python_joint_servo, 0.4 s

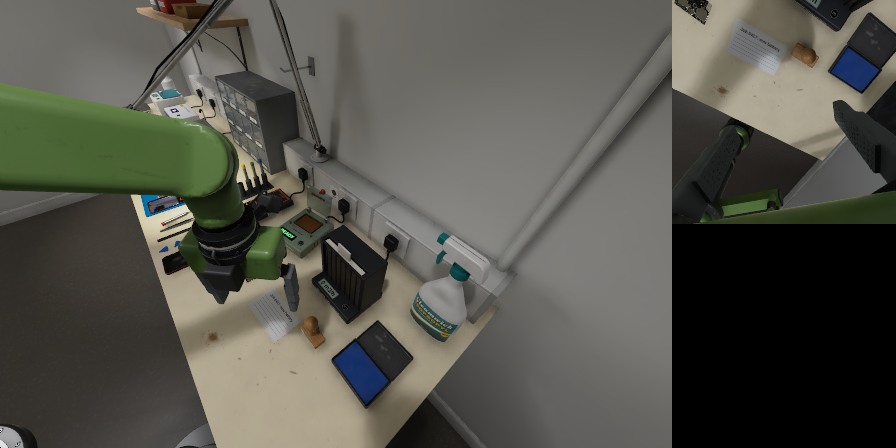R joints 52 25 90 -22 77 -73, 262 -329 1042, 0 0 -100, 0 -100 0, 104. Camera 81 -471 1390, 71 8 -70, 11 -99 0
arm.servo_j([0.899, 0.438, 1.570, -0.378, 1.339, -1.277])
arm.gripper.move(0.104)

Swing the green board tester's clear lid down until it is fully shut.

arm.servo_j([0.816, 0.472, 1.548, -0.224, 1.146, -1.084])
arm.gripper.move(0.054)
